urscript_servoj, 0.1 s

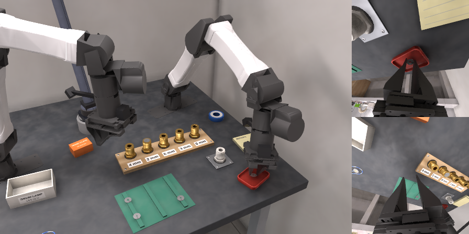R joints 50 12 91 75 91 22, 240 -66 124, 4 2 -100, -47 88 0, 28. L joints 6 37 77 54 80 -35, 501 250 21, 19 -19 -96, 67 74 -2, 17. Camera 860 -290 607, -67 50 -55, 61 80 -1
servoj([0.8704, 0.2024, 1.5822, 1.3131, 1.5904, 0.3757]) # right
rq_move(159) # right
servoj([0.1043, 0.6524, 1.3400, 0.9409, 1.4009, -0.6155]) # left
rq_move(197) # left

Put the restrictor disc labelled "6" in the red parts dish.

rq_move(160) # right
servoj([0.1043, 0.6546, 1.3514, 0.9266, 1.4009, -0.6155]) # left
rq_move(204) # left
